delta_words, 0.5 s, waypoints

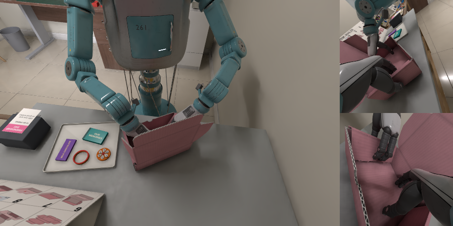R -54 576 287, 0 100 -1, 84 -1 -54, 72, tips 16 4 124, 21 91 125, 4 91 125. L 77 557 371, 0 100 0, 89 0 45, 31, tips 15 -35 124, 21 -80 125, 4 -82 125. Base. Camera 1333, 4 77 63, 100 -5 0

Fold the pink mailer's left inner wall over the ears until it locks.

R left 2 down 15 away 4 tipaway 1 cw 1 tipleft 1 close 15t503504501i500500501m501497501 L right 3 down 2 tipaway 0 close 30t502474490i500519498m500511498 B500500500
